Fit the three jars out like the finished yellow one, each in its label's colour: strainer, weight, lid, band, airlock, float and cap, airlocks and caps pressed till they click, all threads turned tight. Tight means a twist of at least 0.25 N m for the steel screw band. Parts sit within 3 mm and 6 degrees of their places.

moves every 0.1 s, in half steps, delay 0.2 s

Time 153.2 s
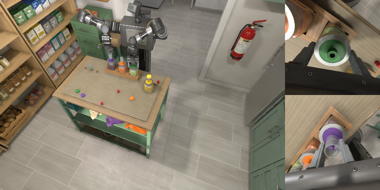C553 R418783581500600500447500585033e367694615 L476797559500600500600500496079e529690567

hold
hold
hold
hold
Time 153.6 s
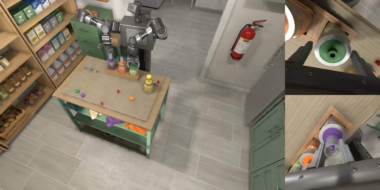C553 R418783581500600500447500585033e367695615 L476797559500600500600500495092e528690567

L501496502
L501484502
R500498500 L500466500
R500484500 L499442498500494500500
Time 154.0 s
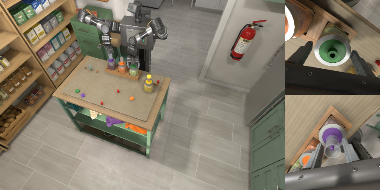C553 R418783582500600500447500585046e367695615 L476796559500600500600500494092e528690567

R500466500 L496426495503486500500
R497438500e509466535 L487440482506476500500
R490424501e507460544 L477466467506468500460
R467438499500498500500 L468498451507462499460
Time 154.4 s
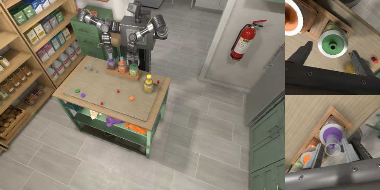C553 R417780581500600500448500585046e367693616 L476786559500600500600500498092e532685571

R439470497500496500506 L460516442508460501460
R410506496 L455528439507458502460
R391526497500496500500 L455528439505458503470
R382536499501494502500e442538537 L458526439505458503500
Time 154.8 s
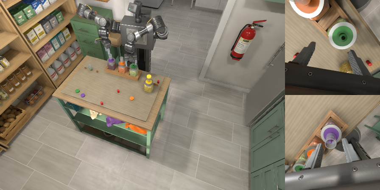C553 R409768581500600500446500584052e363690626 L469784549498600506597500526065e526691567

R382536499e451534538 L459524440505460503500
R382538499500496503500e460524540 L458524439505458503500
R384542497498496501500e463528537 L458524439505458506500
R390554498498494501500e463538527 L456526437505458506500
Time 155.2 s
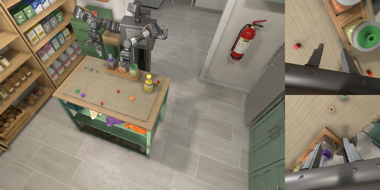C553 R386775581501600501444500583052e352697634 L460789536494599510585500553042e518701562

R400568497e459552514 L456526437505458506500
R418586497500496503500e459564501 L456524437504458505500
R438598498500496503500e464566495 L458524436502460506500
R462594499e474556491 L456526437504460507500
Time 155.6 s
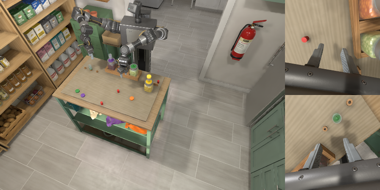C553 R367785581501600500441500581052e347703638 L452793526489599511569500573042e512710559

R480578499498498501500 L459528438502458509500
R496550498 L463540445501458507500
R501528502 L468554451501460507500
R503510500500500500500 L475568466501466507500
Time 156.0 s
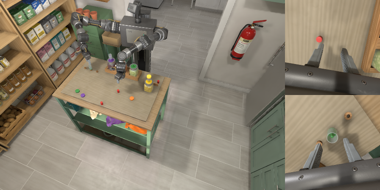C553 R358804580500600500439500579052e340716636 L443800512480598509542500591042e499728558

L486568478500474506500
R502498499 L494552490500482503500
L499530496498490501500
L500512500498496501500
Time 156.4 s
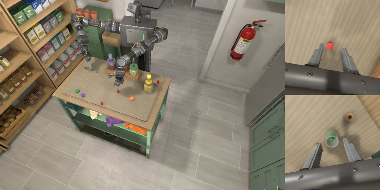C553 R358807580500600500439500579052e340717635 L438811506476597506523500597042e496739558

hold
hold
hold
L502514499
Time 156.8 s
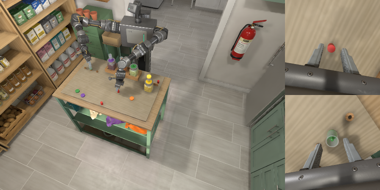C553 R358806580500600500439500579052e340717635 L438815505474597504518500598042e496741557

L502528499
L500532500
R500500500 L499522498
hold
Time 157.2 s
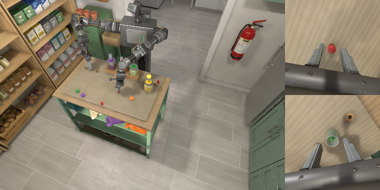C553 R358806580500600500439500579052e340717635 L438819505475597504518500598042e496743557

L500504500
hold
L501500502500500500476
hold
hold
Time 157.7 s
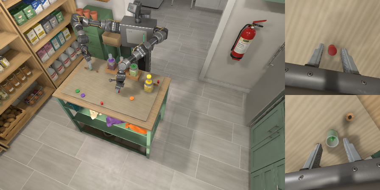C553 R358806580500600500439500579052e340717635 L438821505474597504518500598042e496745557

hold
hold
hold
L500492500
L500476500500498500500
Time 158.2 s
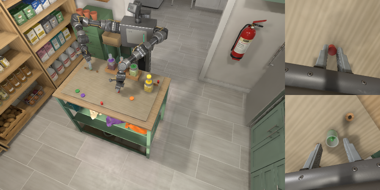C553 R358806580500600500439500579052e340717635 L438821505475597504518500598021e496745557

L501448504500494500500
L502416511500490500500
L504396523500484500500
L506388537500480500500
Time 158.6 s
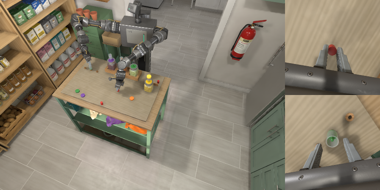C553 R358806580500600500439500579052e340717635 L438814505474597504516500599021e497741557

L507394557502478499500
L509402574502474499500
L511414589500472500500
L514426596500472500500e566446493
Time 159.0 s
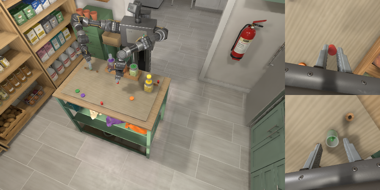C553 R358806580500600500439500579052e340717635 L439791516474597499499500600021e508719557

Re496506501 L515434603501472502500e556456497
L514440604503472500500e543450510
L512444609503472500500e531442523
L512442609502470499500e522434534
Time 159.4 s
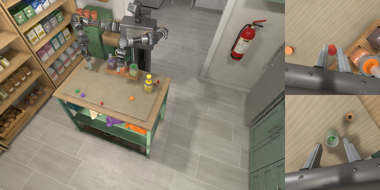C553 R358806580500600500439500579052e340717635 L442778533474596494482501598021e518711556

L514444607502470499500e514434541
L514444604502472499500e510436545
L513454597503474500500e506440550
L510468582503478500500e503452543
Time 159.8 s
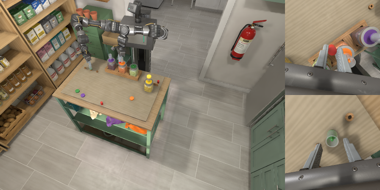C553 R358806580500600500439500579052e340718635 L444766554476596489463501593021e523698562

L507490560503482500500
L503514534502486499500
L502526514502492499500
L501520504
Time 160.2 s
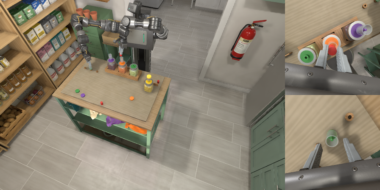C553 R358806581500600500439500579052e340718635 L446761569477596486450500586021e524689570

hold
hold
hold
hold
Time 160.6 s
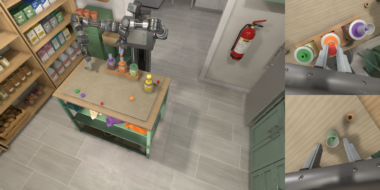C553 R358806580500600500439500579052e340718635 L446764570478597486448500585021e523690569

R500516500 L499512498
R500532500e492526494 L499526498
R500546500e488540492 L499538498
R500548500 L499540498
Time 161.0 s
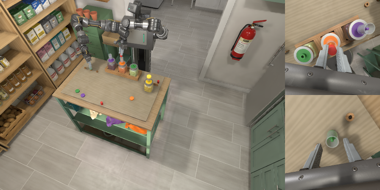C553 R358808580500600500439500579052e340718635 L446765570478597486448500585021e523690569

R500536500 L500536500
R500518500 L501530502
L503518500
hold
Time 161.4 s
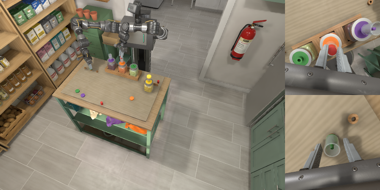C553 R358816580500600500439500579052e338725633 L446773570478597486448500585021e521694566

hold
R500500500500500500472
hold
hold
